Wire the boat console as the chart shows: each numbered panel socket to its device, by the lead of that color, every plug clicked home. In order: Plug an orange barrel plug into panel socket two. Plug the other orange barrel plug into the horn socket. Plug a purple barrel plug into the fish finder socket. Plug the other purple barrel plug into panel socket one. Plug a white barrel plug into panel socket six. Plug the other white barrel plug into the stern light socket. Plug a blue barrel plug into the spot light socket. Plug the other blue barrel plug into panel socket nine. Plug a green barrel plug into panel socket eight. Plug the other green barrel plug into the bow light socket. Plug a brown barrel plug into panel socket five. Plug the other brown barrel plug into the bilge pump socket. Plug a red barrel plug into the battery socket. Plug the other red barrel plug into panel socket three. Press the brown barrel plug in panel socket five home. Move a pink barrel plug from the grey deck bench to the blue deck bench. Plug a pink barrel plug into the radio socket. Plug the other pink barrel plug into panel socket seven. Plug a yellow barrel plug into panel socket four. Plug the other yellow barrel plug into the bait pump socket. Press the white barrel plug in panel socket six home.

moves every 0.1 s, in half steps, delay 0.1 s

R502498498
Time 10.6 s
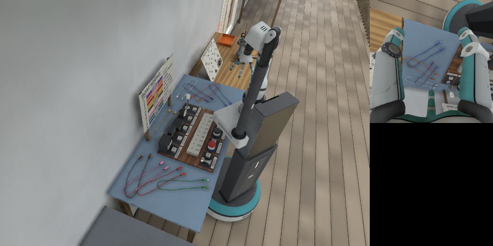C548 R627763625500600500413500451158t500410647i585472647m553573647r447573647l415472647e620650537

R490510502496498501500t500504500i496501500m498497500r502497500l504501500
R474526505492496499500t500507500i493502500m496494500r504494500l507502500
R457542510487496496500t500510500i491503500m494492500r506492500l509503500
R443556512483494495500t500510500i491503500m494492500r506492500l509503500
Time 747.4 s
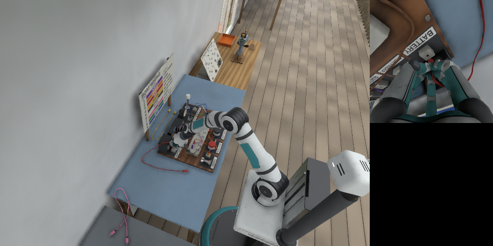C548 R497826487461591515416458534000t500492644i508497645m504506644r496506644l491497645e568692429

R515490493
R521494492
R523496494
R517496495
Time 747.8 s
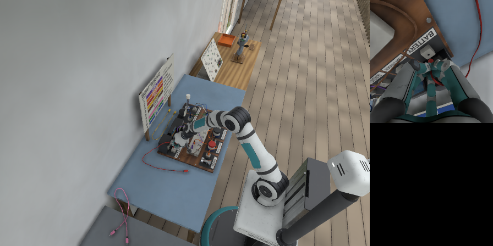C548 R500823486460591516416458534000t500492644i508497645m504506644r496506644l491497645e570689428

R509498496
R504498497
hold
hold
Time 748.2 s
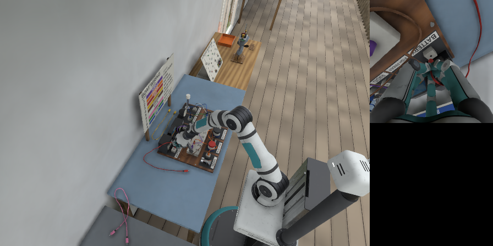C548 R502823486461591515416458534000t500492643i508497645m504506644r496506644l491497645e571688428

R498506498
R494514499
R494514501
R498510500
R498506502
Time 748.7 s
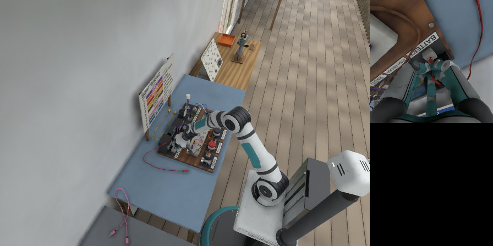C548 R500826486461591515416458534000t500492643i508497645m504506644r496506644l491497645e569690428

R498506502
R500506500
R498506500
R492506501
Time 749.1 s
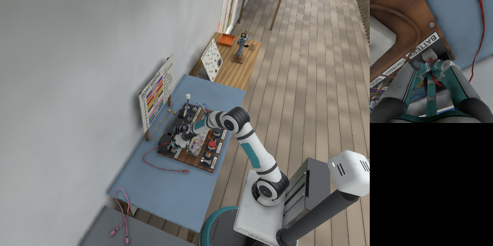C548 R500827486460591515416458534000t500492643i508497645m504506644r496506644l491497645e568691429

R487506504
R483508505
R481510506
R483510505
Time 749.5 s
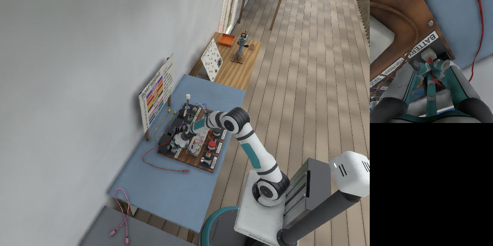C548 R499827486461591515416458534000t500492643i508496645m504506644r496506644l491497645e568692429

hold
hold
R494506503t500523483i467511469m482474472r519473470l532511470
R500502500t500517489i473509478m485479480r515478479l526509479
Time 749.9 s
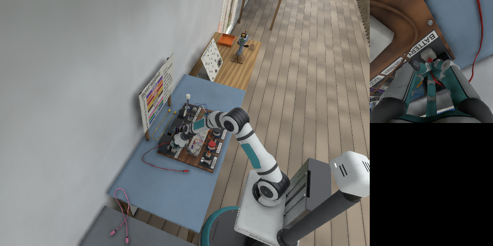C548 R499827487462591515415459534000t500492644i509497645m504506644r496506644l491497645e567692429

R496500501500500500500t500514491i478508482m488483484r513482483l522508483
R490500502499500494500t500512493i481507486m490485488r511484487l519507486
R486500503497498492500t500511494i483506488m491487489r510486488l516506488
R487502504497500494500t500509495i485506490m492488491r509488490l515506490
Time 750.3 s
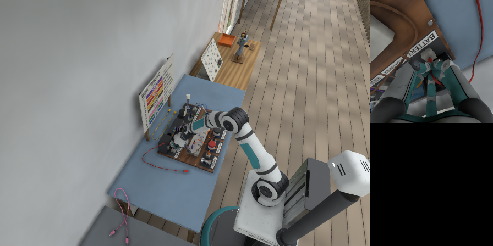C548 R498826487465592514414462534000t500491644i508496645m504507644r495507645l491496645e567693429

R489504504499500496500i486505491m493489492r508489491l514505491
R491506504499500496500t500508495i487505491m493490492l513505491
Rt500507496i488505492r507490492l512505492
Rm494491493
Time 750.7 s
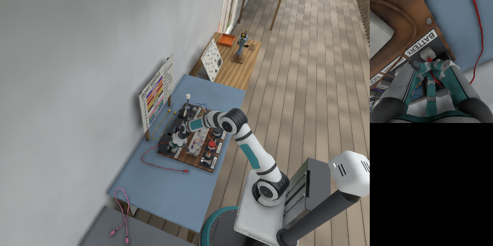C548 R497826487469594512412467535001t500491644i509496645m505507645r495507645l491497645e566694429

Rl511504493
Ri489504493
Rt500506497r507490493
R500504500
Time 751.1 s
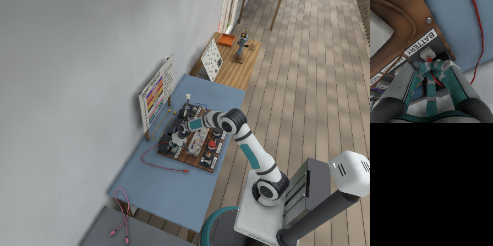C548 R497826487469594512412467535002t500491644i509497645m505508645r495508645l491497645e566694429

R502500500
R504498497m494491493l510503493
R504496497
hold
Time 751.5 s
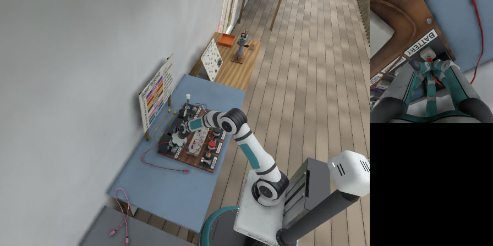C548 R497826487469594512412466535002t500491644i509497645m505508645r495508645l491497645e566693429

R502496500
hold
Rm494491494
hold
R508500497
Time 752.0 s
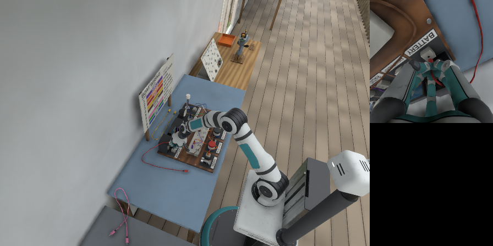C548 R497826487468594513413466535002t500491645i509497645m505507645r495507645l491497645e566693428

R513500496
R509502496
R504504499
R500504500
